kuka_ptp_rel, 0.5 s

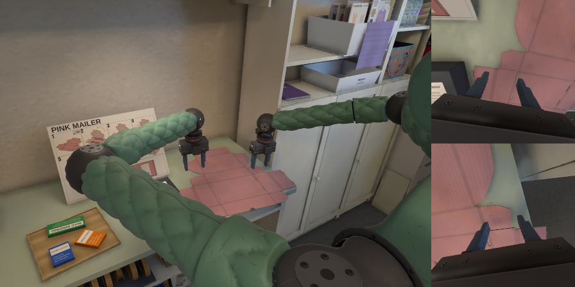R joints 92 37 -111 83 96 -68 44, 896 -231 29, 0 5 -100, -1 -100 -5, 60. L joints 87 29 -96 81 90 -80 47, 899 88 98, -1 -4 -100, -10 -99 4, 60. Torso joints 645. Base. Camera -66 473 782, 78 -39 -49, -42 -91 4

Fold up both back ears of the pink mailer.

R: PTP_REL {A1 0.07, A2 0.01, A3 0.03, A4 0.10, A5 0.00, A6 -0.07, A7 0.09}
L: PTP_REL {A1 -3.41, A2 -2.75, A3 -1.01, A4 -4.62, A5 -1.88, A6 3.60, A7 -2.25}
SET_torso({t1 -2.5})
